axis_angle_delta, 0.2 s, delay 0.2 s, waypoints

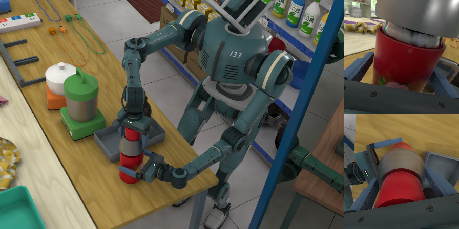R 586 -49 202, 0 0 -100, 18 -98 0, 88. L 589 -53 92, 21 -97 -9, -98 -21 0, 103. Base. Camera 1464 684 1384, -62 -41 -67, -62 78 10

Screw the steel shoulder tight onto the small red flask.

right position: 0.0 0.0 -0.5; gripper: 7.4
left position: 0.0 0.0 0.0
base: 0.0 -0.1 0.0
